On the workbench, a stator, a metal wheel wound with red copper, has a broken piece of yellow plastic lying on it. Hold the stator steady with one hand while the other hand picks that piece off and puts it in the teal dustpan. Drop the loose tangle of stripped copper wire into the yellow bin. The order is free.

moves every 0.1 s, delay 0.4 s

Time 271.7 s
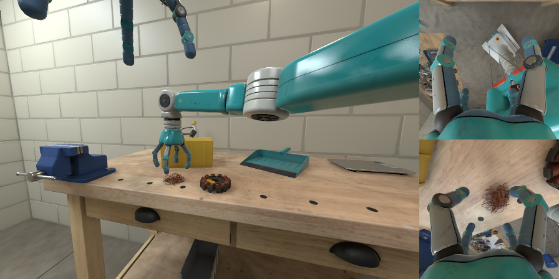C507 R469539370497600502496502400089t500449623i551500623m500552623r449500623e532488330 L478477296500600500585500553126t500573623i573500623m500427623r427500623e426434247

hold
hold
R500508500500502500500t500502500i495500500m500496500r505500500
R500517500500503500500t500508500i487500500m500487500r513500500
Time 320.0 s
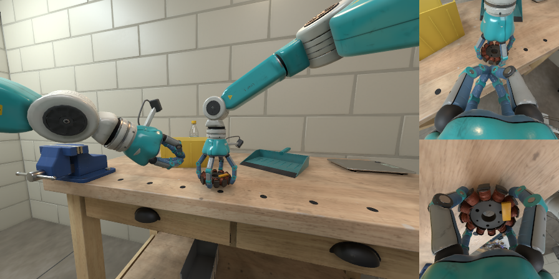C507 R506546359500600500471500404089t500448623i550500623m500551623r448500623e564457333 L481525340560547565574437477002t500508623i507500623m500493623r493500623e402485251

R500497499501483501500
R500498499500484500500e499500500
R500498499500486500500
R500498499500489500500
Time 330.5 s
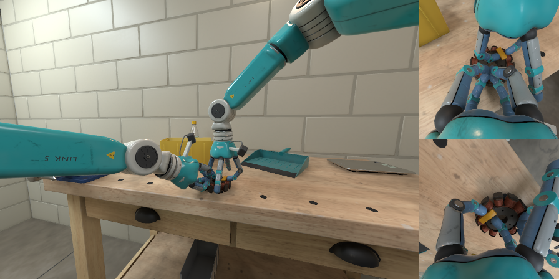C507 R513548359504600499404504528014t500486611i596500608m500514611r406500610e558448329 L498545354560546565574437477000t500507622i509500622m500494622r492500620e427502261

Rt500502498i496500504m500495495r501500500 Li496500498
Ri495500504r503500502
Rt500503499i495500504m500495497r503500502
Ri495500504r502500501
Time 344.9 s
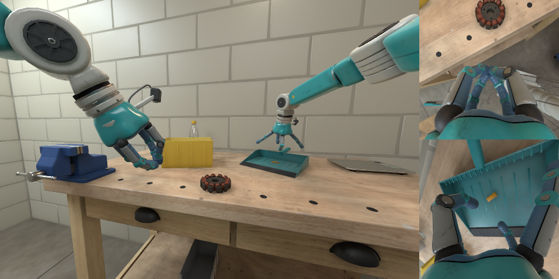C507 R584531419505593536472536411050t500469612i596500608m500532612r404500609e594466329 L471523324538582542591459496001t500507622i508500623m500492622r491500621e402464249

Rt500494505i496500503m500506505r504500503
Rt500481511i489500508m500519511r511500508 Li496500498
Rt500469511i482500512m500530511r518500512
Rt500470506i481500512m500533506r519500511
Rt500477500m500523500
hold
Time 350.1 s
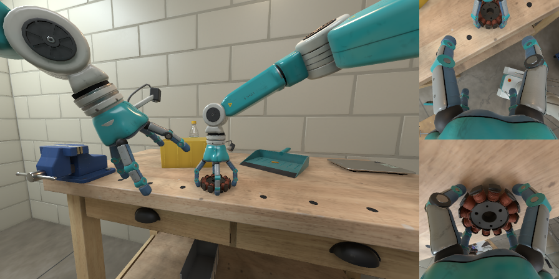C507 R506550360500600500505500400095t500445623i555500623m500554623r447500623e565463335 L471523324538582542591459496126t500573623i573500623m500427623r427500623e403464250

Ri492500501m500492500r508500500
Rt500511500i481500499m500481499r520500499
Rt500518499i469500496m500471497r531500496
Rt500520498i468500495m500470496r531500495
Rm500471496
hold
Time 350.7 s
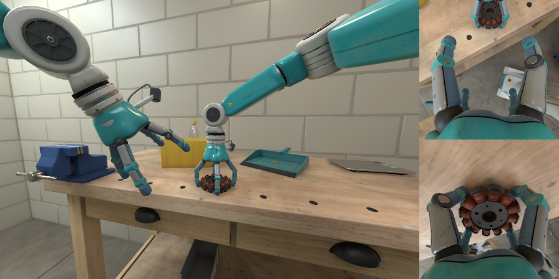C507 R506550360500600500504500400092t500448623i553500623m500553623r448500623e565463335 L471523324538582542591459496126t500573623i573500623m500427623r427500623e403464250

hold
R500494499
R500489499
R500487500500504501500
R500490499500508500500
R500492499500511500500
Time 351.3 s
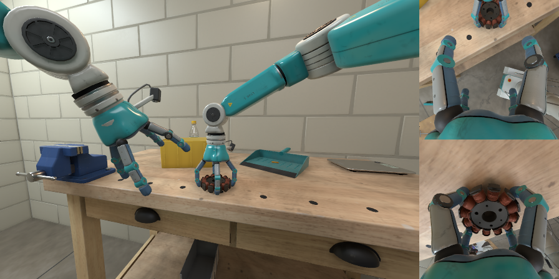C507 R506550360500600500504500400089t500449623i551500623m500551623r449500623e565462334 L471523324538582542591459496126t500573623i573500623m500427623r427500623e403464250

R500495499500514500500
R501496499500517500500
R500497499500518500500
R500496499500519500500
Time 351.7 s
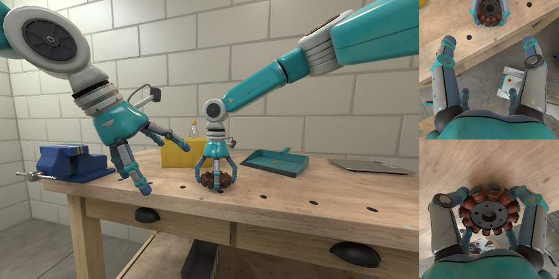C507 R506547360500600500496500400089t500449623i551500623m500551623r449500623e566461334 L471523324538582542591459496126t500573623i573500623m500427623r427500623e403464249

R500496499500518500500
R500497499500518500500
R500497499500519500500e496494498
R501497499500518500500
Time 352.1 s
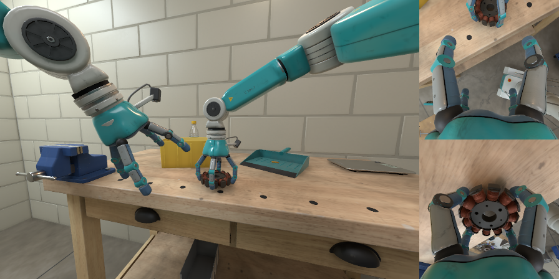C507 R506547360500600500471500404089t500449623i551500623m500551623r449500623e565460334 L471523324538582542591459496126t500573623i573500623m500427623r427500623e403464249

R501496499500518499500
R501497499500519499500
R500497500500518500500
R500497499500518500500
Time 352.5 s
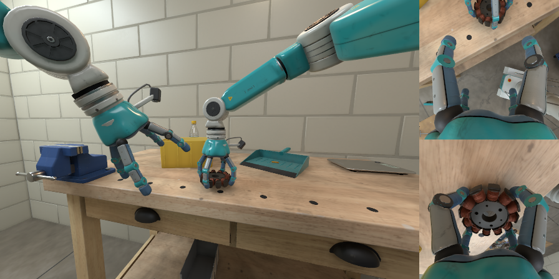C507 R506546360500600500445500417089t500449623i551500623m500551623r449500623e564458333 L471523324538582542591459496126t500573623i573500623m500427623r427500623e403464249

R500497499500518500500
R500497499500518500500
R501497499500518500500i469499495r531499495
R501497499500518500500i469499495r531499495
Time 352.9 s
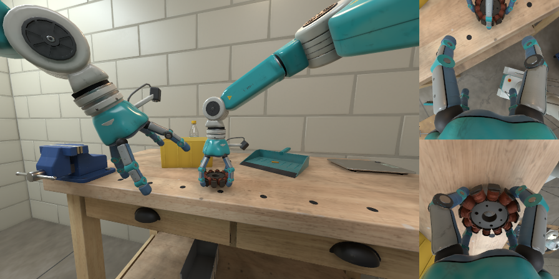C507 R506546360500600500424500435089t500449623i551500623m500551623r449500623e563456333 L471523324538582542591459496126t500573623i573500623m500427623r427500623e403464249

R500498499500519500500i469499495r531499495
R500498499500519500500i469499495r531499495
R501497499500518499500i469499495r531499495
R501497499500518499500i469498495r531498495
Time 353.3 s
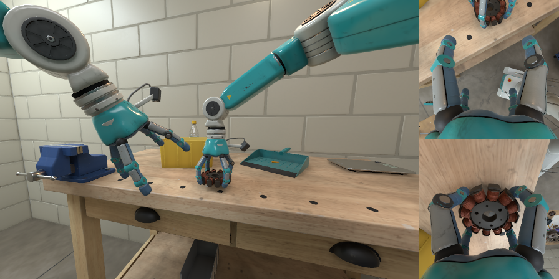C507 R506546360500600500409500459089t500449623i551500623m500551623r449500623e563455332 L471523324538582542591459496126t500573623i573500623m500427623r427500623e403464249

R500497499500518500500i469498495r531498495
R500498498500518500500i469498495r531498495
R500498499500518500500i469498495r531498495
R500497499500518500500i469498495r531498495
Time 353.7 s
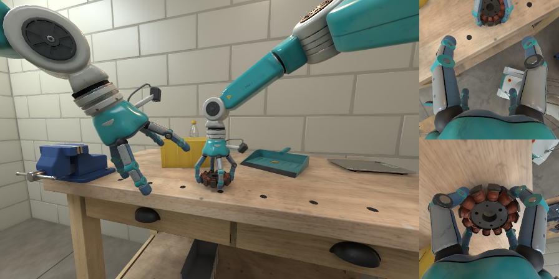C507 R506546360500600500400500491089t500449623i551500623m500551623r449500623e561454332 L471523324538582542591459496126t500573623i573500623m500427623r427500623e403464249

R501497498500518500500i469498495r531498495e489489495
R501498498500517500500i469498495r531498495e478481490
R500498499500515500500i469498495r531498495e474480488
R500497500501513500500i469498495r531498495e477486490
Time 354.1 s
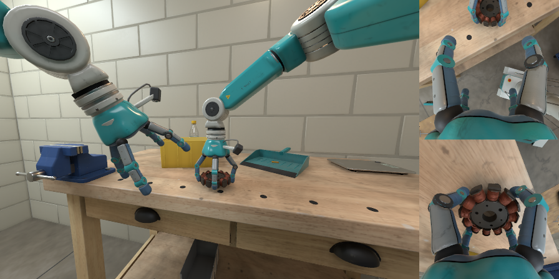C507 R506547360500600500401500516089t500449623i551500623m500551623r449500623e560453331 L471523324538582542591459496126t500573623i573500623m500427623r427500623e403464249

R501498500501510500500i469498495r531498495
R502503499500505500500i469498495r531498495
R501506500i469498495r531498495
R501507500i469498495r531498495
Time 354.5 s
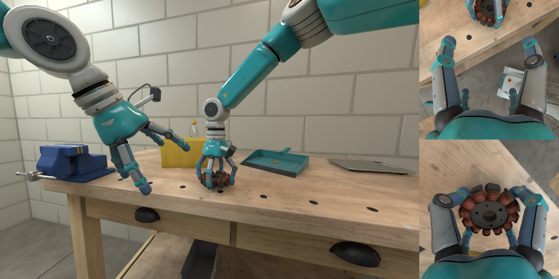C507 R506547360500600500408500539089t500449623i551500623m500551623r449500623e550446327 L471523324538582542591459496126t500573623i573500623m500427623r427500623e403464249

R500504499500500500500i469498495r531498495
R500501498i469498495r530498495
Ri469498495r530498495
Ri469498495m499471496r530498495 L500499500
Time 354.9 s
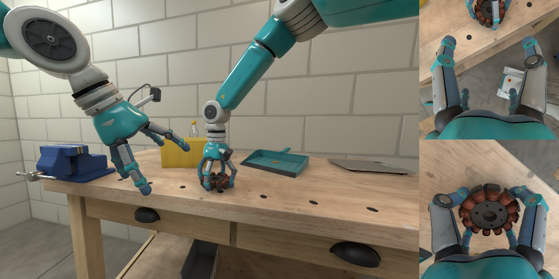C507 R506550360500600500411500546089t500449623i551500623m500551623r449500623e548447327 L471523324538582542591459496126t500573623i573500623m500427623r427500623e403464249

Ri469498495m499471496r530498495
R500497499500500500500i469497495m499471496r530497495
Ri469497495m499471496r530497495
Ri469497495m499471496r531497495
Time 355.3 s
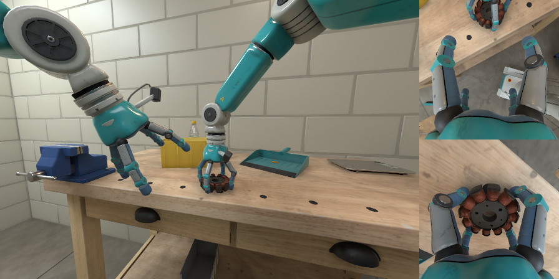C507 R506550360500600501411499546089t500449623i551500623m500551623r449500623e547447327 L471523324538582542591459496126t500573623i573500623m500427623r427500623e403464250

Ri469497495m499471496r531497495
R501499499t500516499i474498497m499475498r526498497
Rt500507500i489499500m500489500r511499500
Rt500499500i501500500m500501500r499500500
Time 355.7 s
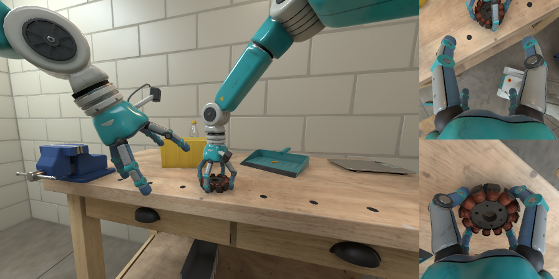C507 R506550360500600501411499546089t500449623i551500623m500551623r449500623e547446326 L471523324538582542591459496126t500573623i573500623m500427623r427500623e403464249

Rt500498500i502500500m500502500r498500500
Rt500497500i503500500m500503500r497500500
Rt500496500i503500500m500503500r497500500
Rt500491500i509500500m500509500r490500500
Rt500484500i516500500m500517500r479500499
Rt500485500i515500500m500515500r477500498
Rr488500499
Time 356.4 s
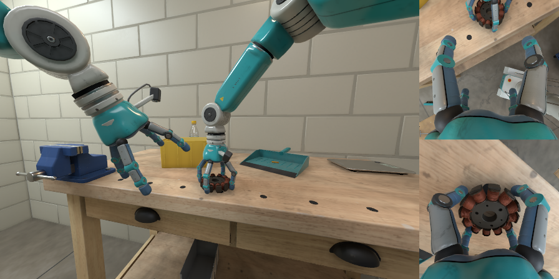C507 R506550360500600501411500546096t500445623i555500623m500555623r446500623e547446326 L471523324538582542591459496126t500573623i573500623m500427623r427500623e403464250

Rt500496499r500500501
Ri501500500
Rr504500501
hold
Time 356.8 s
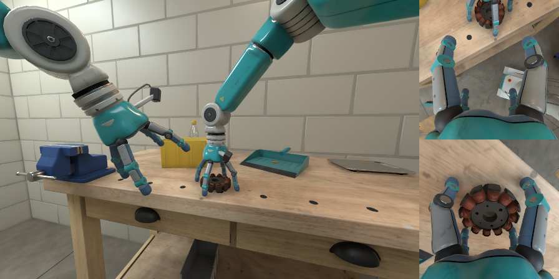C507 R506550360500600501411500546126t500428623i572500623m500572623r422500622e547446326 L471523324538582542591459496126t500573623i573500623m500427623r427500623e403464249

Rt500501500
R500492499499500500500
R500483498
R500472499
R501464499
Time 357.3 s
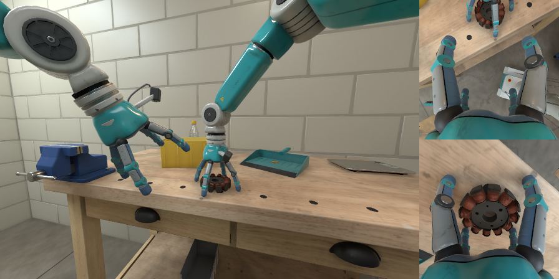C507 R506550360500600501411500546126t500427623i573500623m500573623r427500623e547446326 L471523324538582542591459496126t500573623i573500623m500427623r427500623e403464249

R501461499
R500462499
R500466499
R500473499
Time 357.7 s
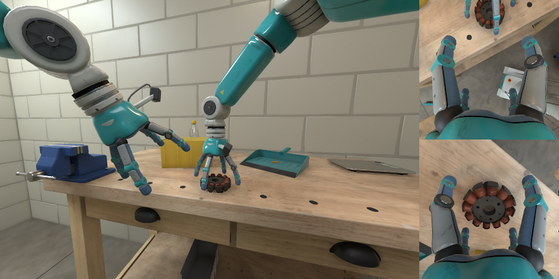C507 R506541360500600500411500546126t500428623i573500623m500573623r428500623e550440324 L471523324538582542591459496126t500573623i573500623m500427623r427500623e403464249

R501480499
R501486499
R500492500
hold
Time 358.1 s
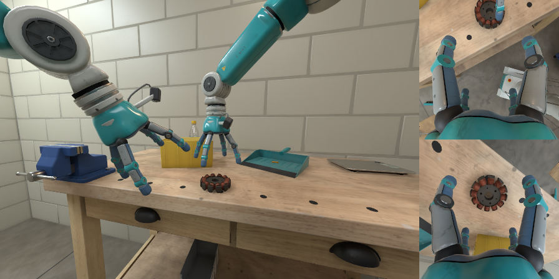C507 R506526360500600500411500546126t500428623i573500623m500573623r428500623e554433320 L471523324538582542591459496126t500573623i573500623m500427623r427500623e403464250

hold
R501499499
hold
hold
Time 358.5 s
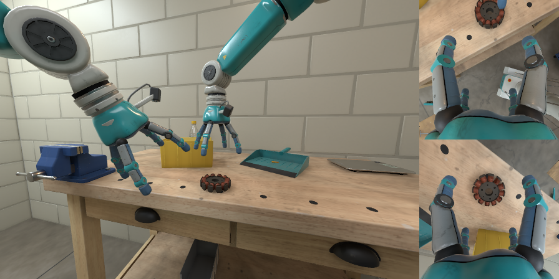C507 R506522360500600500411500546126t500428623i573500623m500573623r428500623e554432319 L471523324538582542591459496126t500573623i573500623m500427623r427500623e403464250

hold
hold
hold
hold
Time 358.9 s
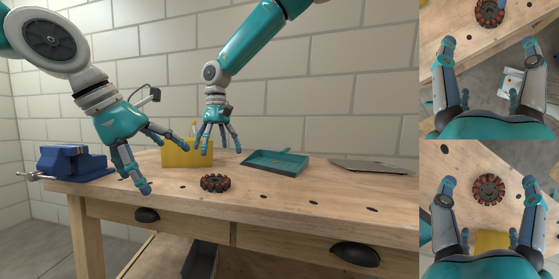C507 R506522360500600500411500546126t500428623i573500623m500573623r428500623e554432319 L471523324538582542591459496126t500573623i573500623m500427623r427500623e403464250

hold
hold
hold
hold
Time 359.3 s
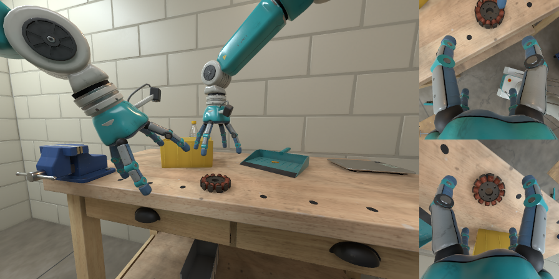C507 R506522360500600500411500546126t500428623i573500623m500573623r428500623e554432319 L471523324538582542591459496126t500573623i573500623m500427623r427500623e403464250

done
